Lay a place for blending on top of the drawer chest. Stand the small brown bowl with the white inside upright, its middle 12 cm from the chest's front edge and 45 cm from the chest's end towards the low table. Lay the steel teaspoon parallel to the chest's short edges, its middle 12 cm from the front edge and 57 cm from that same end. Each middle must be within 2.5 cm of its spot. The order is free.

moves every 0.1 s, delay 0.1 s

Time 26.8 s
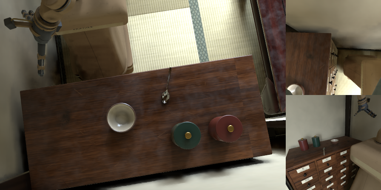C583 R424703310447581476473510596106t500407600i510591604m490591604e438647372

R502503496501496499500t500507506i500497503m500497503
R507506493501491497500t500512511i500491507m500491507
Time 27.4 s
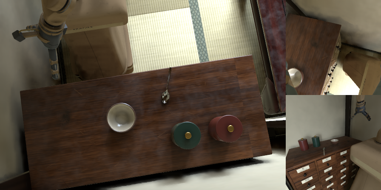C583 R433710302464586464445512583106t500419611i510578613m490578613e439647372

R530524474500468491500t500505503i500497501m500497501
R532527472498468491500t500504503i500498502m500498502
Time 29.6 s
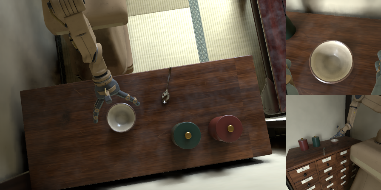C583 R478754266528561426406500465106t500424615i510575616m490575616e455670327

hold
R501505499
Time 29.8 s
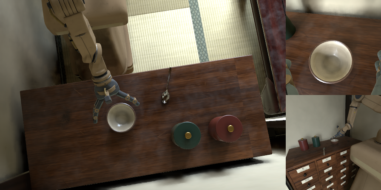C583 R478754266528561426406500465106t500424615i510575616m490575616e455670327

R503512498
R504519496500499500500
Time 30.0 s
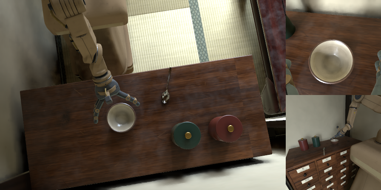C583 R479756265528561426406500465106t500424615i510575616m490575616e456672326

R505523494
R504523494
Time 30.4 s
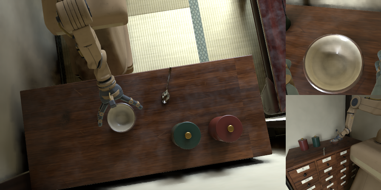C583 R481766263528561426407500464106t500424615i510575616m490575616e458681321

R500511497
R500506499
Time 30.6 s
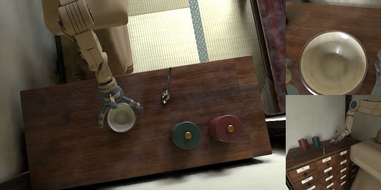C583 R481769262528561426407500464106t500424615i510575616m490575616e459684320

hold
R499500500
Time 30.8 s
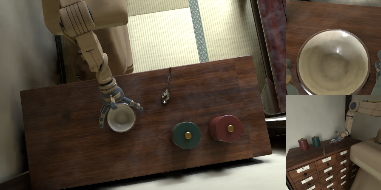C583 R481769262528561426407500464106t500424615i510575616m490575616e459684320

hold
Rt500503502i500495503m500495503
Rt500509506i500490506m500490506
Rt500512508i500486507m500486507
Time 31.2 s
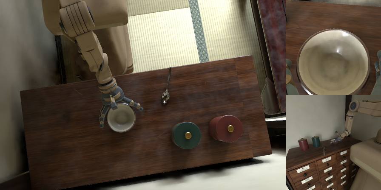C583 R481769262528561426407500464106t500426616i510573617m490573617e459684320

Rt500512506i500487505m500487505
Rt500513503i500488503m500488503
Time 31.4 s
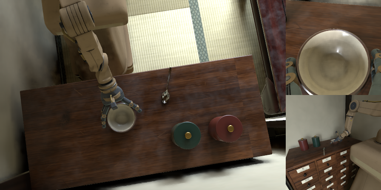C583 R481769262528561426407500464106t500433621i510565622m490565622e459684320

Rt500503501i500489501m500489501
Rt500495498i500501500m500488500
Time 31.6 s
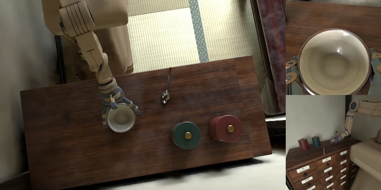C583 R481769262528561426407500464102t500440623i510557623m490556624e459684320

Ri500503500m500489500
Rm500490499
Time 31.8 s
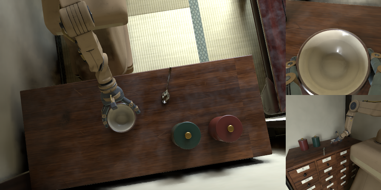C583 R481769262528561426407500464105t500436622i510558623m490550623e459684320

Rt500506502i500493501m500502500
Rt500513505i500488502m500501501
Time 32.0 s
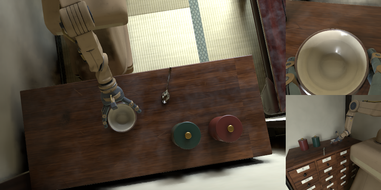C583 R481769262528561426407500464106t500433621i510559623m490548623e459684320

Rt500517506i500486502m500498502
R499499500t500512504i500491502m500493502
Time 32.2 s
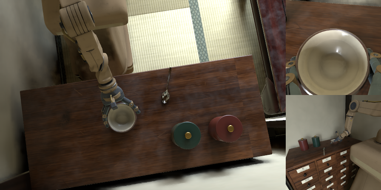C583 R481769262528561426407500464100t500439623i510555623m490550623e459684320

R499494499t500511504i500489502m500489501
R499489499t500509503
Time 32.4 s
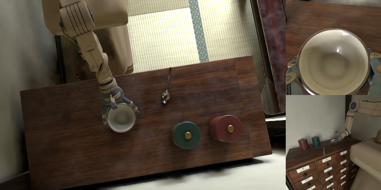C583 R481768262528561426407500464097t500441624i510555623m490550624e458683321

R499483500i500488502
R499479500i500489502
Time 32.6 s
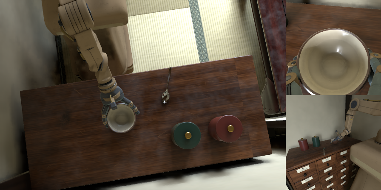C583 R481765262528561426407500464097t500440624i510554623m490549624e458680322

R499482500
R499487500
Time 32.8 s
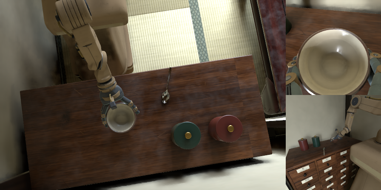C583 R481761262528561426407500464097t500440624i510554623m490549624e457677323

hold
hold
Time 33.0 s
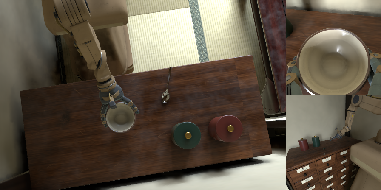C583 R481759262528561426407500464097t500440624i510554623m490549624e457676324

hold
R505498504500498499500
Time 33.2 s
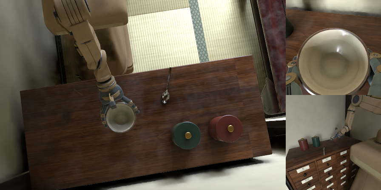C583 R481759262528561426407500464097t500440624i510554623m490549624e457676324

R512496510500496499500
R520496517500493500500
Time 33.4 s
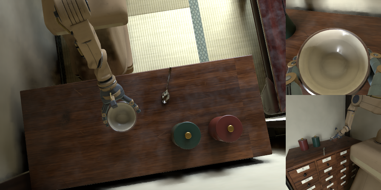C583 R483759263530561427407500462097t500440624i510554623m490549624e457675324

R527498522500491500500
R528508522500490500500
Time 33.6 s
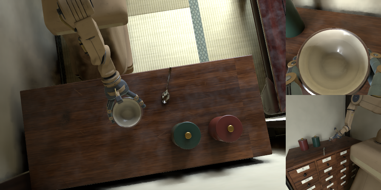C583 R488758268534561429410500457097t500440624i510554623m490549624e459674326

R524517519500491500500
R515521512500494500500
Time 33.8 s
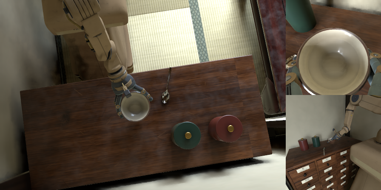C583 R495761272539561431413500451097t500440624i510554623m490549624e463675327

R506520505
R500515501
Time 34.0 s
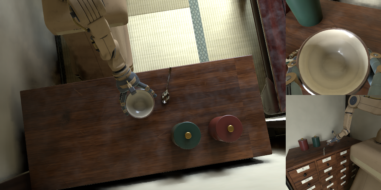C583 R498765274541561432415499448097t500440624i510554623m490549624e466679326

R499510501
R499504500
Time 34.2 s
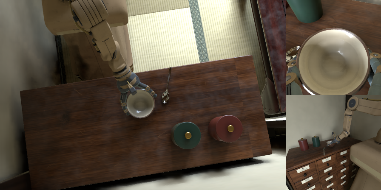C583 R498769275541561432415499448097t500440624i510554623m490549624e467683325

R499501500
Rt500509503i500489502
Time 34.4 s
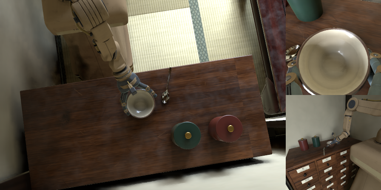C583 R498769275541561432415500448097t500440624i510554623m490549624e467683325

hold
Rt500506502i500492502m500493501
Rt500502501i500497501m500498500
Rt500499500i500501500m500501500
Ri500501500m500502500
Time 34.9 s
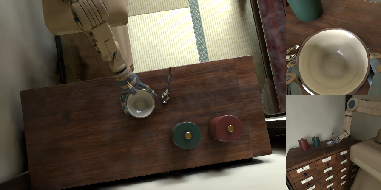C583 R498769275541561432415500448098t500439623i510554623m490549624e467683325

Rt500499500i500501500m500502500
Rt500499500i500502501m500502501
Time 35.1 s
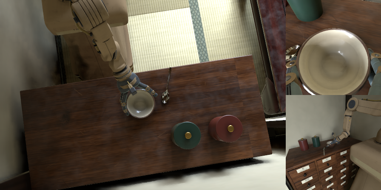C583 R498769275541561432415500448103t500437622i510557623m490551624e467683325

Rt500495497i500507500m500507500
Rt500491494i500511497m500515497
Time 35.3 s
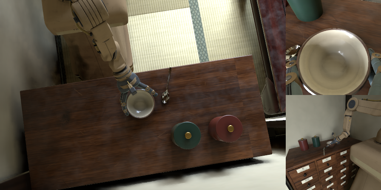C583 R498769275541561432415500448106t500436622i510559623m490553624e467683325

Rt500491494i500511497
Rt500496497i500505498
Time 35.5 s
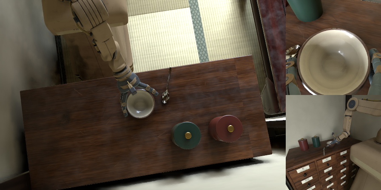C583 R498769275541561432415500448106t500429618i510567621m490563622e467683325

Rt500501501i500501500
Rt500504502i500498500
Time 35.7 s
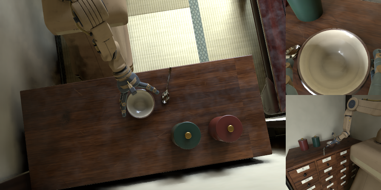C583 R498769275541561432415500448106t500428617i510569620m490566621e467683325

Rt500504502
Ri500499500
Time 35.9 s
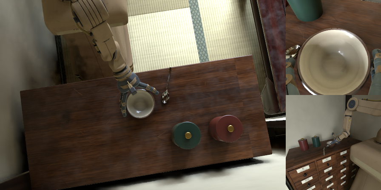C583 R498769275541561432415500448106t500432619i510567621m490567621e467683325

R499499500t500501501
R498493501
R497485502
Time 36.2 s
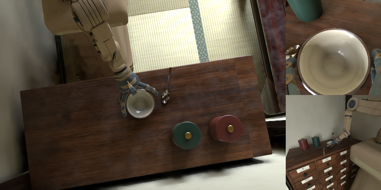C583 R498769275541561432415500448106t500432619i510567621m490567621e467682325

R497477502
R497472503501500499500
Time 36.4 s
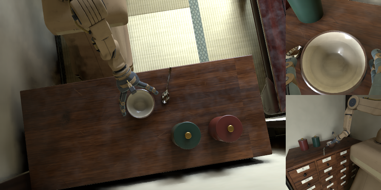C583 R497766275541561432415500448106t500432620i510567621m490567621e466680326

R497475503
R497483502
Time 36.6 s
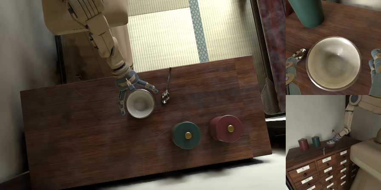C583 R497760276542561433415500448106t500432620i510567621m490567621e464674328

R498492501
R499497500
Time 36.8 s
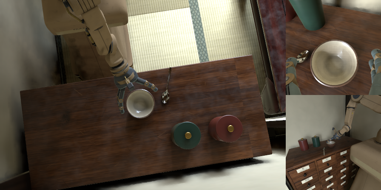C583 R496755277542561433415501448106t500432620i510567621m490567621e463670331

hold
hold
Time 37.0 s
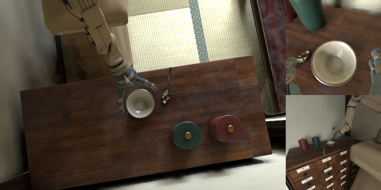C583 R496755277542561433415501448106t500432620i510567621m490567621e463670331

hold
Ri500499500
Rt500502501i500498501m500498501
R499500499t500503502i500497502m500497502
Rt500504502i500496502m500496502
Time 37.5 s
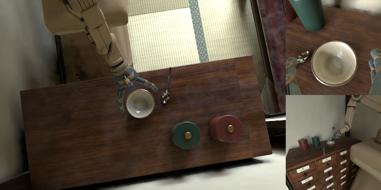C583 R496755277542561433415501448106t500433620i510566621m490566621e463670331

Rt500503502i500497502
hold
